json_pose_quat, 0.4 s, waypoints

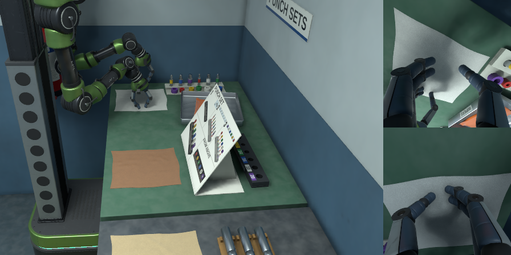R 363 95 838, -2 -1 -100, -100 -3 3, 21, tips 0 -31 145, 12 4 148, -12 9 146. L 380 268 902, -2 -1 -100, 93 37 -2, 45, tips 0 31 146, 12 -30 147, -12 -31 146. Base. Camera 408 -1689 1798, 11 85 -52, 99 -10 4
{"right": {"position": [0.363, 0.095, 0.838], "rotation": [0.011, 0.716, -0.698, -0.007], "gripper": 0.021, "thumb": [0.000, -0.031, 0.145], "index": [0.012, 0.004, 0.148], "middle": [-0.012, 0.009, 0.146]}, "left": {"position": [0.380, 0.268, 0.902], "rotation": [0.004, -0.562, -0.827, 0.008], "gripper": 0.045, "thumb": [0.000, 0.031, 0.146], "index": [0.012, -0.030, 0.147], "middle": [-0.012, -0.031, 0.146]}, "base": [0.000, 0.000, 0.000]}

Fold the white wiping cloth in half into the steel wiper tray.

{"right": {"position": [0.364, 0.096, 0.835], "rotation": [0.012, 0.717, -0.697, -0.008], "gripper": 0.000, "thumb": [0.000, -0.004, 0.137], "index": [0.012, -0.014, 0.137], "middle": [-0.012, -0.012, 0.138]}, "left": {"middle": [-0.012, -0.031, 0.147]}}
